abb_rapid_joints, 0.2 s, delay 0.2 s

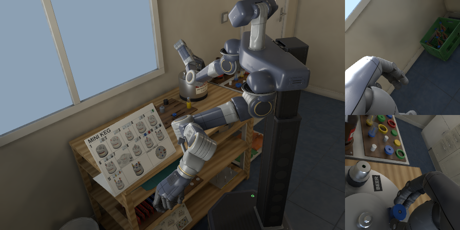R joints 49 63 30 54 -69 -113 86, 210 -690 203, 0 0 -100, -100 -6 0, 22, tips 16 28 124, 25 64 126, 6 66 126, -10 42 56, -22 42 51. L joints 3 73 69 97 -39 -99 -64, 445 501 258, 0 0 -100, -95 -33 0, 45, tips 15 -17 124, 24 -76 126, 7 -77 125, -10 -40 66, -21 -39 60. Torso joints 602. Base. Camera 406 1125 979, 1 -85 -52, -100 4 -8
T_ROB_R: MoveAbsJ [49.1,62.9,30.1,53.8,-68.6,-113.3,86.3], vmax, fine, tool0;
T_ROB_R: g_MoveTo 22.1;
T_ROB_R: Set_thumb [16.4,27.6,124.1];
T_ROB_R: Set_index [25.2,63.8,125.8];
T_ROB_R: Set_middle [6.0,65.5,126.0];
T_ROB_R: Set_ring [-10.0,42.4,56.0];
T_ROB_R: Set_little [-21.8,41.9,50.7];
T_ROB_L: MoveAbsJ [2.9,73.1,69.0,96.7,-38.5,-98.6,-64.5], vmax, fine, tool0;
T_ROB_L: g_MoveTo 44.6;
T_ROB_L: Set_thumb [15.0,-16.8,124.1];
T_ROB_L: Set_index [23.8,-76.2,125.5];
T_ROB_L: Set_middle [6.6,-76.6,125.4];
T_ROB_L: Set_ring [-9.9,-40.4,66.1];
T_ROB_L: Set_little [-21.0,-39.5,59.6];
Set_torso [601.6];
Set_base [0.0,0.0,0.0];

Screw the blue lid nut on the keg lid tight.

T_ROB_R: MoveAbsJ [43.8,50.6,31.5,79.6,-57.2,-97.2,43.3], vmax, fine, tool0;
T_ROB_R: g_MoveTo 33.0;
T_ROB_R: Set_thumb [15.3,23.0,123.6];
T_ROB_R: Set_index [24.1,71.0,124.7];
T_ROB_R: Set_middle [6.0,70.9,124.9];
T_ROB_R: Set_ring [-10.0,39.8,60.6];
T_ROB_R: Set_little [-21.4,40.3,53.8];
T_ROB_L: MoveAbsJ [2.8,73.2,68.9,96.9,-38.6,-98.8,-64.5], vmax, fine, tool0;
T_ROB_L: g_MoveTo 44.4;
T_ROB_L: Set_thumb [15.1,-16.8,124.1];
T_ROB_L: Set_index [23.8,-75.9,125.5];
T_ROB_L: Set_ring [-10.0,-40.5,65.3];
T_ROB_L: Set_little [-20.7,-39.5,59.7];
Set_base [-0.1,0.0,0.0];
